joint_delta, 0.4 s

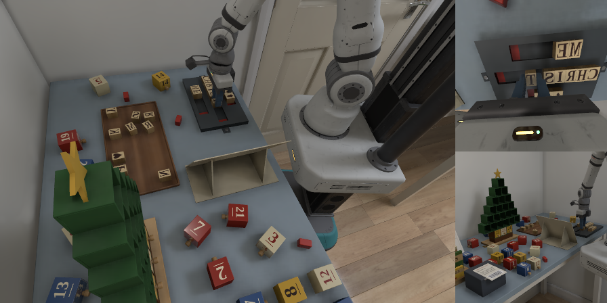R joints 12 18 136 -1 26 151, 410 -77 34, 0 0 -100, 29 -96 0, 21. Torso joints 434. Base. Camera 463 564 601, -11 -60 -79, -99 4 11

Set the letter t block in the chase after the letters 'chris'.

R503506498500495497479
